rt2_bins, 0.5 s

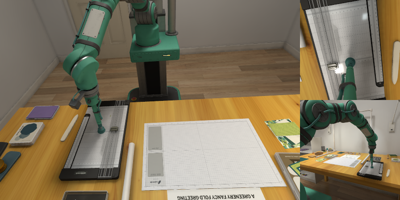R 728 -182 4, 1 -3 -100, 0 -100 3, 0. Camera 1226 66 577, -77 -6 -64, -1 100 -8

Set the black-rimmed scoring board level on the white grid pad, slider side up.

0 127 128 180 128 128 128 255
